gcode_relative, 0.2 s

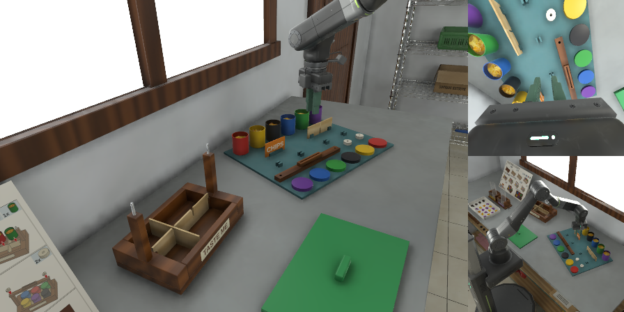R 622 -251 158, 0 1 -100, -82 57 1, 22. Base. Camera 292 687 526, 50 -72 -48, -84 -54 -5

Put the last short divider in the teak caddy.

G91 G1 X1.0 Y-53.6 Z-14.9 A0.0 B-0.4 C4.9 S22.0
